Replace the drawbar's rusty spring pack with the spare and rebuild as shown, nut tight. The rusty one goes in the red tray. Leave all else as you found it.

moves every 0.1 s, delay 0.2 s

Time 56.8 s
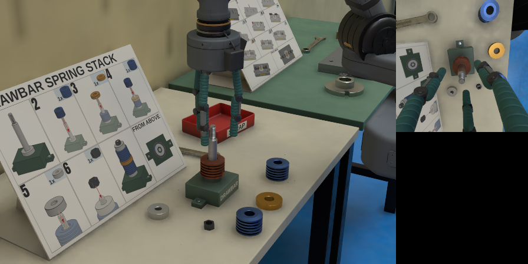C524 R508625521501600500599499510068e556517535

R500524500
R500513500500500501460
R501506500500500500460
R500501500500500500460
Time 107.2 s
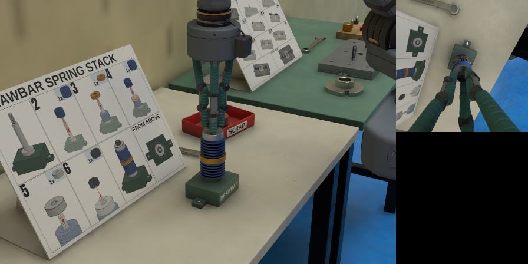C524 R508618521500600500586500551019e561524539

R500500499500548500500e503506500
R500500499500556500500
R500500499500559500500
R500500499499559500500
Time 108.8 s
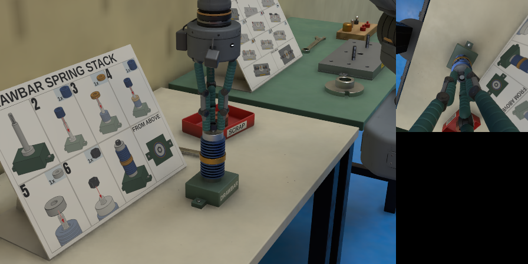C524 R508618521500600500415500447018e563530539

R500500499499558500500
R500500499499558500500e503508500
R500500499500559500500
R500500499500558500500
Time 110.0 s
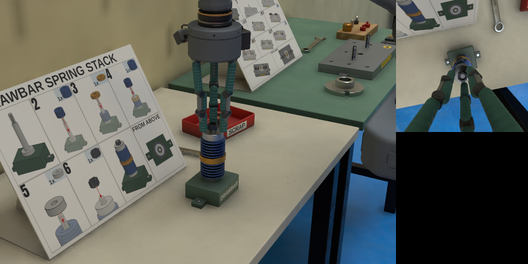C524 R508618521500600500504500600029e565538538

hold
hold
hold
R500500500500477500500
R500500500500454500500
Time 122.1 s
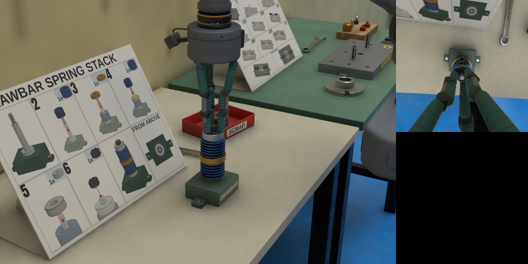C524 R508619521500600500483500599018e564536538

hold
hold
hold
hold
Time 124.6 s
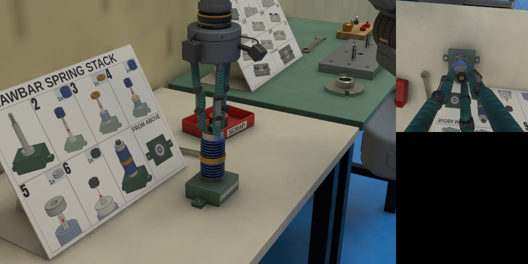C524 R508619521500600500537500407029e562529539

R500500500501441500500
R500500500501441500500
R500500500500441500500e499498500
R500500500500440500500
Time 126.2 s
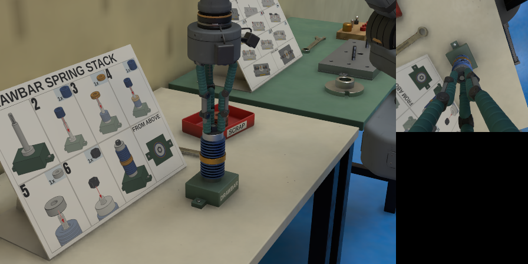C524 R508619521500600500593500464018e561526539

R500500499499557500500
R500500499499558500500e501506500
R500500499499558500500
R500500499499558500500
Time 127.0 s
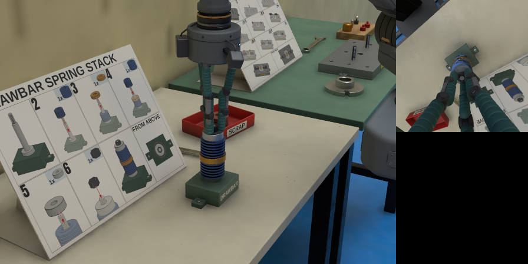C524 R508619521500600500450500413018e562530539

R500500499499556500500
R500499499500548500500
R500499499500539500500
R500499499499531500500
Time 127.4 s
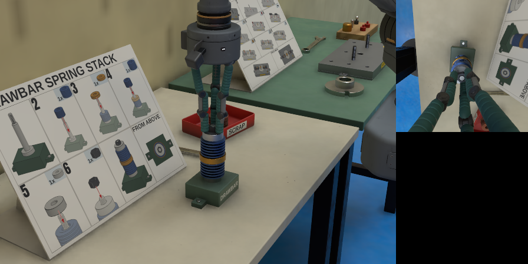C524 R508619521500600500402500479018e563532539

R500499499499527500500
R500500499500517500500
hold
hold
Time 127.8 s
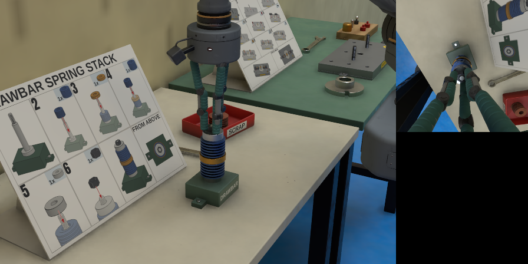C524 R508619521500600500402500521018e563533539

hold
R500500499500501500516
hold
hold
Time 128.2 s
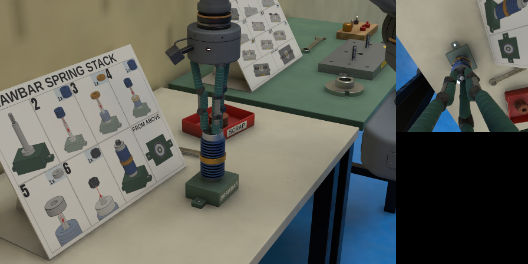C524 R508619521500600500403500523018e563533538

hold
hold
hold
R500497501
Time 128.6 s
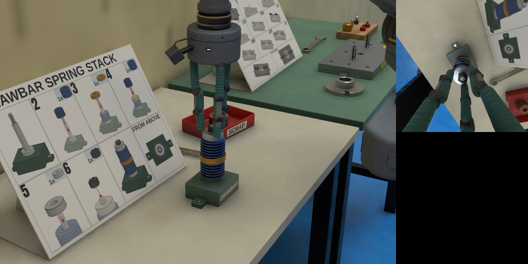C524 R508619521500600500403500524034e563533538

R501492500
R500489500
R500488500
R500491500
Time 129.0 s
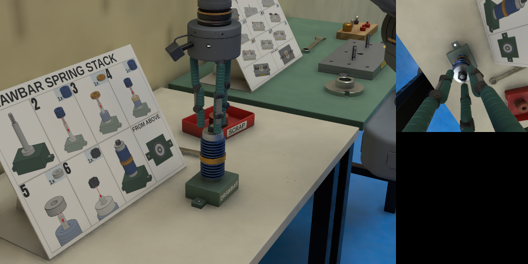C524 R508617521500600500403500524034e564533539

hold
R500499500
hold
hold
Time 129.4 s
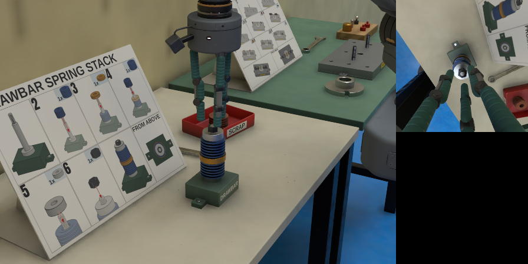C524 R508614521500600500403500524034e564531539

R499495502500493500500
R498490505500485500520
R495491514500476500500e499498507
R492496525500469500500e497500512
R489501534500463500500e495500516
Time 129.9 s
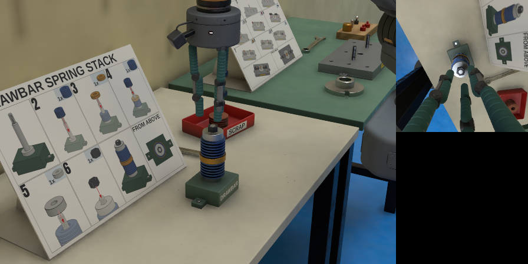C524 R508611523500600500400500509034e564530539

R487506537500460500500e493502517
R487511536500458500500
R488515535500457500500
R489520533501457500500
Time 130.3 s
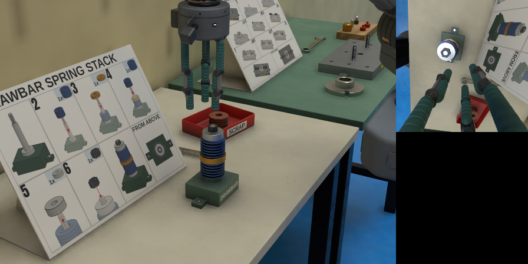C524 R503612537500600500411500455047e561530546

R489523532501458501500
R490526531500458501500
R490528530500458501500
R490529530501458501500e488517514
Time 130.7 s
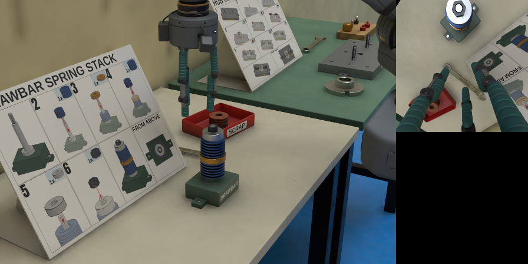C524 R498621551500600500454500411054e556533552

R490529528501458500500e487518513
R491530525500458500500e489518513
R493530520500460501500e489519512
R496525512500469501500
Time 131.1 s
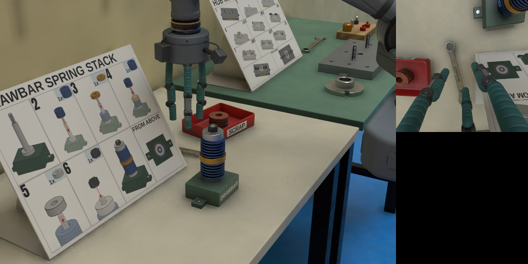C524 R494634564501600500515500401054e550540558

R499517504501480501500
R500510500501490501500
hold
R500500500500500500500
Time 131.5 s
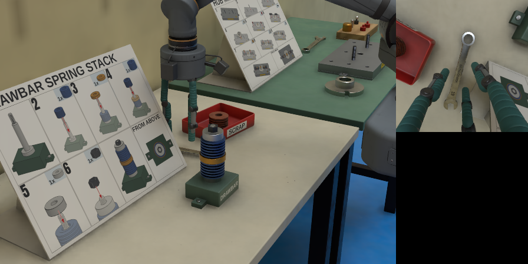C524 R493644568500600500553500415054e547547562

hold
R500500500
R500501500
R500505500
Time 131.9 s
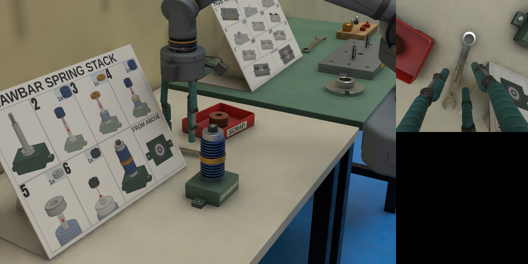C524 R493644568500600500554500416054e547547562

R500511500500499500500
R500518500
R499523500500499500492
R499520500500499500500
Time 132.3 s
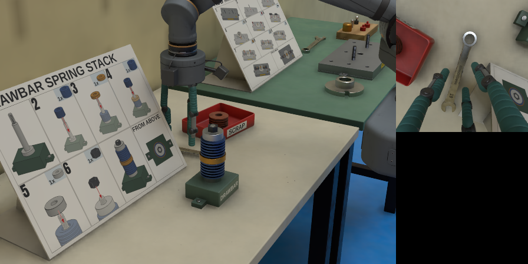C524 R493647568500600500555500416054e546548562

R500513500500499500460
R500506500500500501460
R500502500500500501460
hold
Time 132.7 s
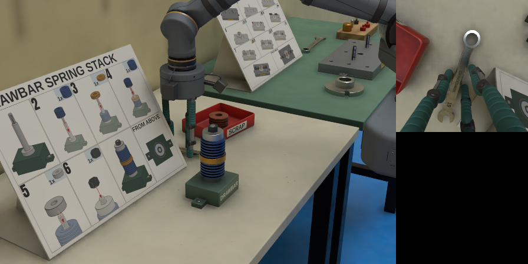C524 R493655568501600500556500417035e544553562

R500501500
hold
R500500500
R500494500
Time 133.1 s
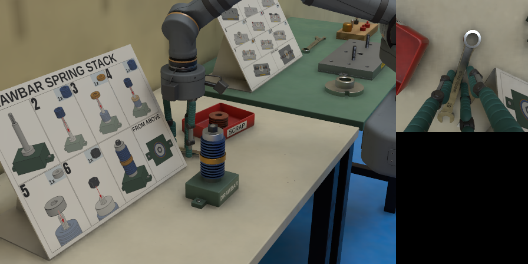C524 R493655568500600500555500417030e544553562

R501486499
R504473495500501500500
R509462490500502500500
R517457483500504500500
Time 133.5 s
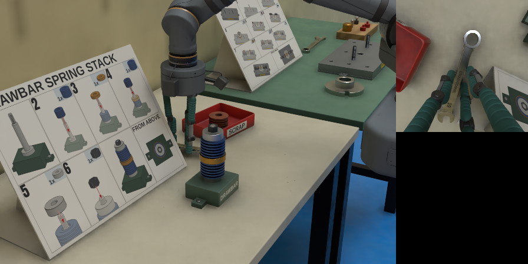C524 R493651568500600500555500417030e545551562

R523457476500506499500
R527457473500507499500e529471486
R527458472500507499500
R527460470500507499500
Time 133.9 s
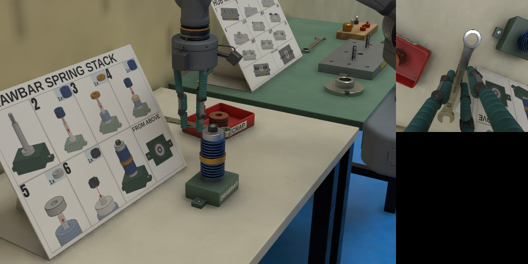C524 R501633559500600500549500413030e554538558

R527463467500507499500
R527470462500507499500
R527477457499507499500
R526485452499506499500
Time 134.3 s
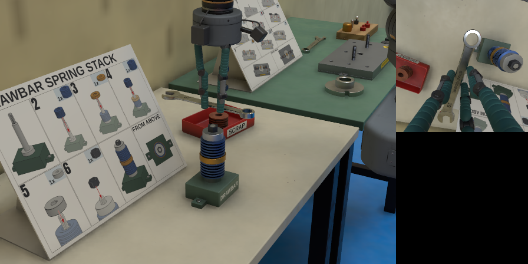C524 R512617546499600501540501408030e567527552

R524492449499505499500
R523497448500505499500
R522499448500505500500e511499478
R522499448499505500500
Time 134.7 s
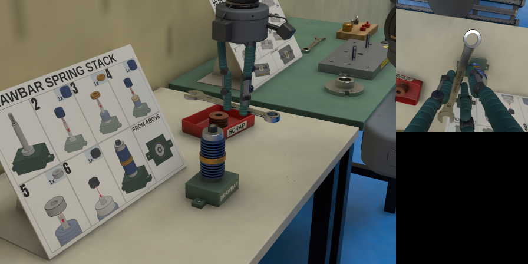C524 R523611525500600500532500405030e576521544

R522499448499505500500
R521500451499504500500e500494482
R518501456499503499500e496494484
R512507469499503499500e494497487
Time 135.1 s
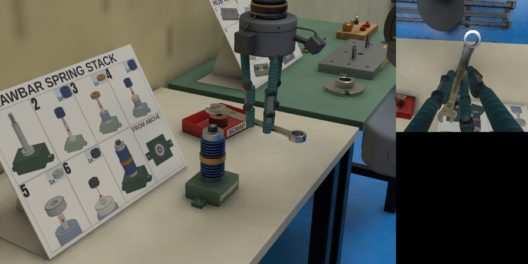C524 R532611503500600500524500403030e580520534

R508513482500503500500e494500490
R504516493500503500500e495501494
R501514498e496501497
R500508500
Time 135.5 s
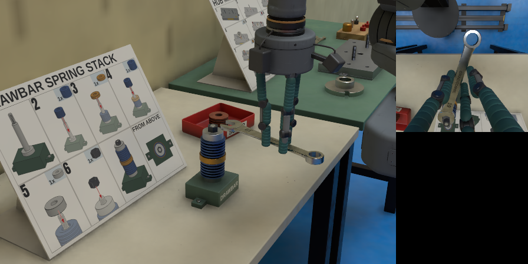C524 R537615491500600500520500402030e578519528

R500502500
hold
hold
R499498502
R498498504
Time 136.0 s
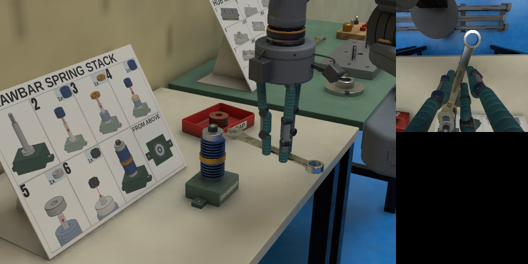C524 R537618491501600500519500402030e576519527

R496498505
R494499505
R492499505
R491500505
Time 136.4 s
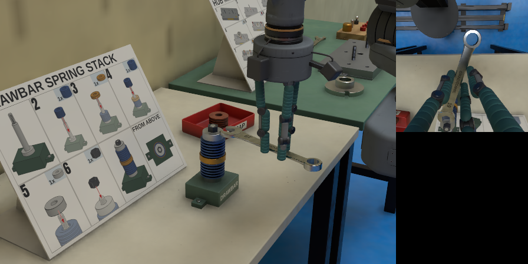C524 R536618492501600500519500402030e576519528

R492500505500500501500
R492499505
R493499505
R494500504
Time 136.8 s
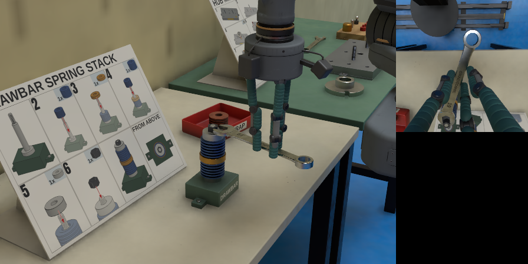C524 R533618494500600500519500402030e574520529

R495500503
R496499503
R498499502
R499499501
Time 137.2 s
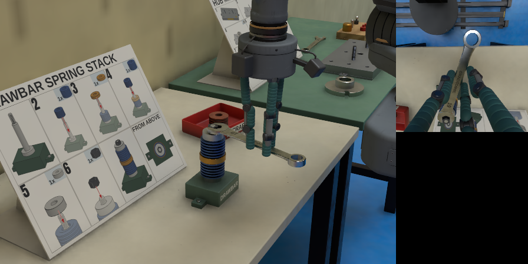C524 R530618496500600500519500402030e573520529

R497500498501504500500
R493500495500508500500
R489500492500512500500
R486499491500515500500
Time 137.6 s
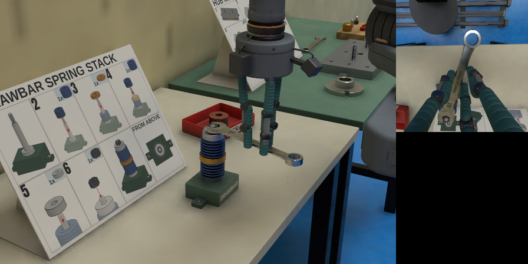C524 R529617496500600500517500402030e572520529

R483499491499517500500
R482499491499518501500
R482500493499518501500
R481500494499518501500
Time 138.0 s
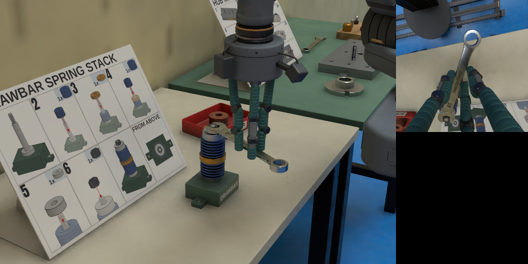C524 R523617493501600501497501400030e567523526

R481500495499518501500
R480500496499518501500
R479500498499519501500
R479500499499519501500
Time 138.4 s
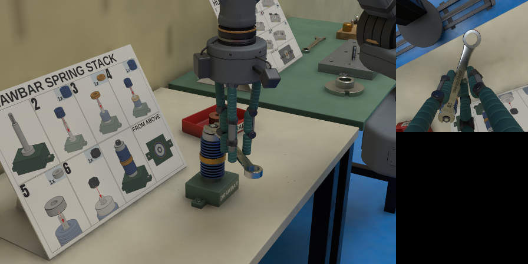C524 R516617490501600501473501404030e561526523

R479500501499519501500
R479500502499519501500
R479500503499519501500
R479500505499519501500
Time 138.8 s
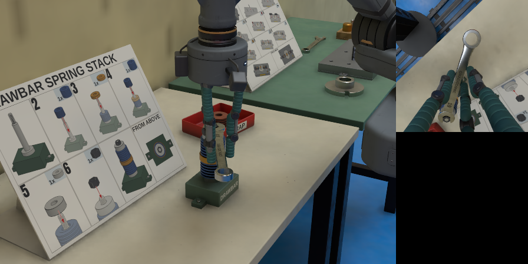C524 R508617489501600500450501413030e554529521

R479500506500520501500
R479500508500520501500e488509502
R479500509500520502500e490511503
R479500511500520502500e491507504
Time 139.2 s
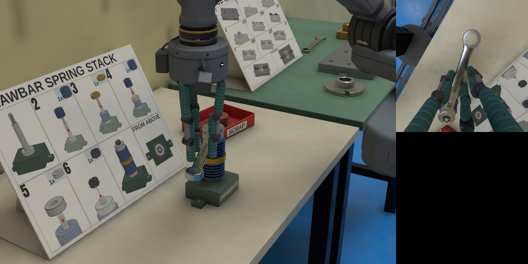C524 R500617490501600500430501428030e548532520

R480500512500520502500e490506504
R480500513500520501500e490506505
R483500513500517501500
R487500511500514501500
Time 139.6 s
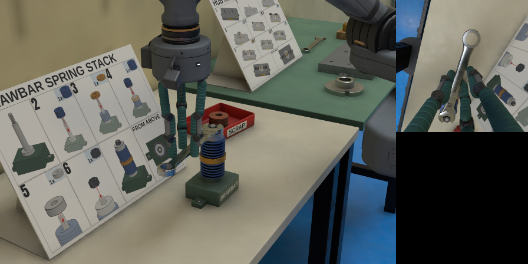C524 R493617493501600500415501447030e543535521

hold
hold
R496500506
hold
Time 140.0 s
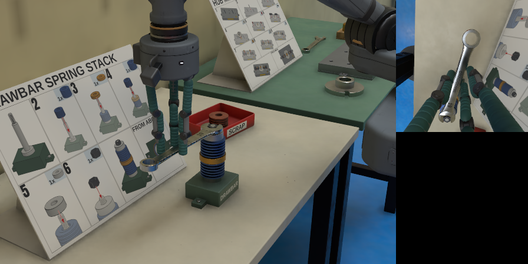C524 R489617495501600500408501460030e540537521

hold
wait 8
R500501503500500501500
R502501500500497501500
R502500497
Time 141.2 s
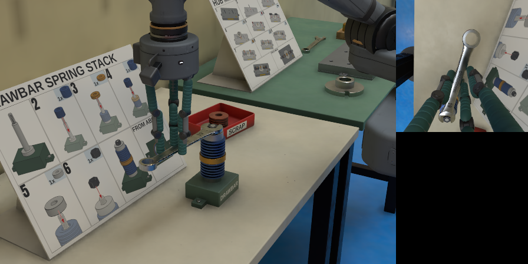C524 R489617495501600500408501461030e540537522

R500500493
R497499489
R496500485
R494500483
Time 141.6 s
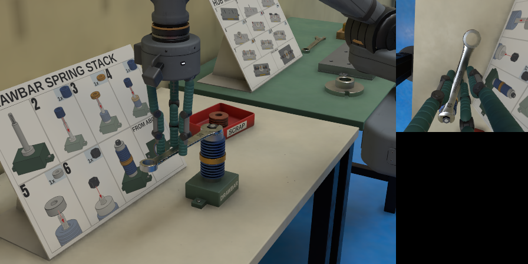C524 R489618494500600499409500459030e541537521

R494499483500499500500
R496493489500497500500
R499487497500494500500
R502484505500492500500
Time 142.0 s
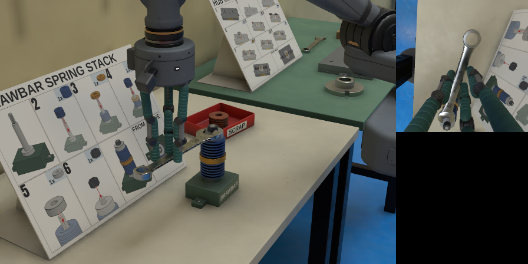C524 R487618487500600500409500458030e538538516

R504485513500489500500
R507490526500486500500
R511496538501483500500
R513499547500480500500
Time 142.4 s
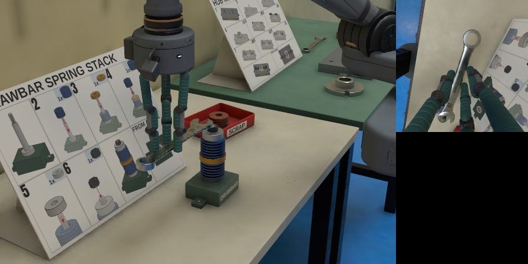C524 R487612489500600499415500447030e539535517

R515500551500478500500
R515500553500478499500
R515499552501478499500
R514499552501478499500
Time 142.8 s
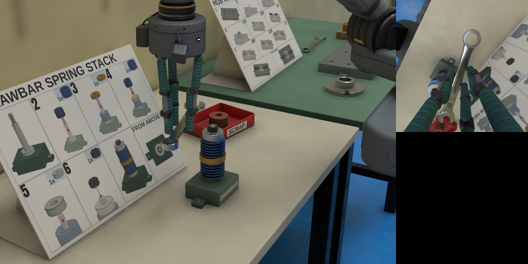C524 R492611508499600499434499425030e547529530

R514500552501478499500e516495527
R514500553501478500500e518497527
R514501553501477500500
R511506552501476500500
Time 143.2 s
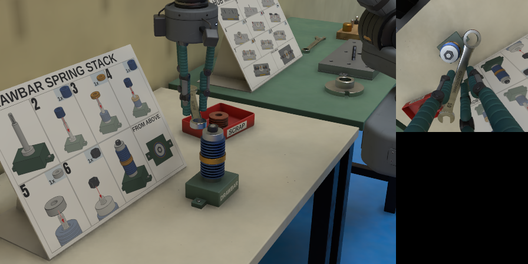C524 R498611530500600499462499407030e555525543

R505514550501475499500
R499523547501473499500
R494531542501472500500
R489538535501473501500
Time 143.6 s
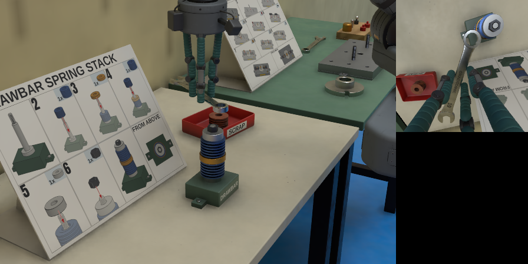C524 R503614553500600499497499400030e560525554

R485542527501474501500
R483546514501479501500
R484548503501485501500
R487543496501489501500
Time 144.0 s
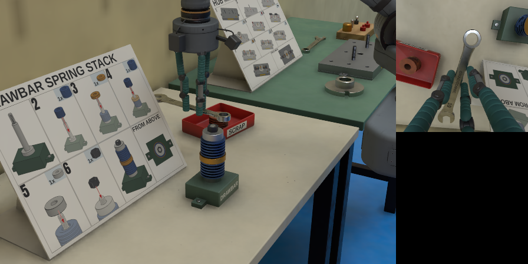C524 R499630568501600499537499407030e553533561

R489535494500491501500e487525498
R492525496500494501500
R497516498
R499510499
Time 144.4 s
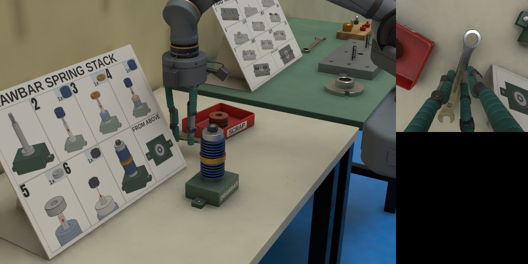C524 R494649568501600500554499416030e544545562

R500508499
hold
hold
R500501499500500500515
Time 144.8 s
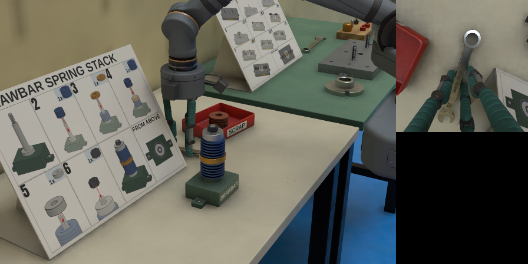C524 R493655568500600500555500417030e542549562

hold
hold
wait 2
R500501500
hold
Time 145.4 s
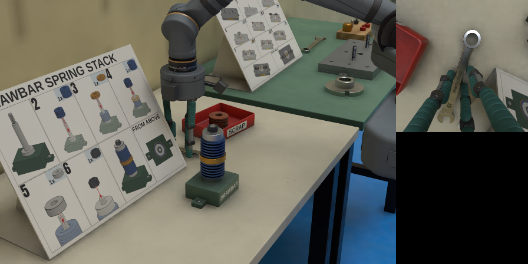C524 R493655568500600500555500417034e542549562

hold
R500499500
R500494500
R500485500
